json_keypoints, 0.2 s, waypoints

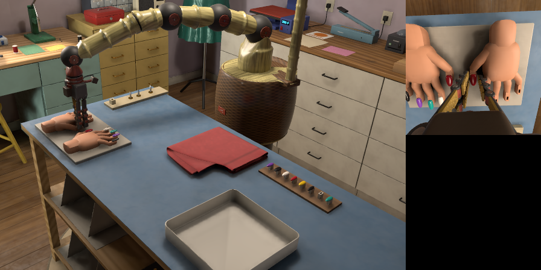R 849 -58 847, 0 1 -100, 19 -98 -1, 24. Camera 1233 1491 1661, -47 -74 -49, -85 52 3
{"arm": {"points": [849.5, -59.0, 967.4, 844.8, -36.9, 847.5, 852.9, -79.7, 847.3]}}

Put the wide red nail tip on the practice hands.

{"arm": {"points": [850.0, -59.1, 977.2, 845.4, -37.0, 857.4, 853.5, -79.9, 857.1]}}
